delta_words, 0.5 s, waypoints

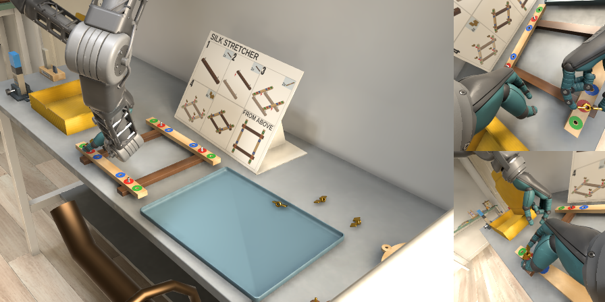R -375 746 1299, -80 53 28, 35 2 94, 20, tips 14 23 124, 15 72 125, 6 43 68, -10 42 60. L -336 737 1406, -42 90 -8, -89 -43 -17, 10, tips 15 -29 124, 16 -64 125, 6 -43 74, -10 -40 66. Base. Camera 1599, 0 51 86, 100 0 0

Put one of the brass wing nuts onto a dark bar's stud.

R down 3 away 1 close 15t500505499i501495500m500500500r500500500 L up 1 tipaway 0 open 1t500501500i499500500m500500500r501500500 B500500500
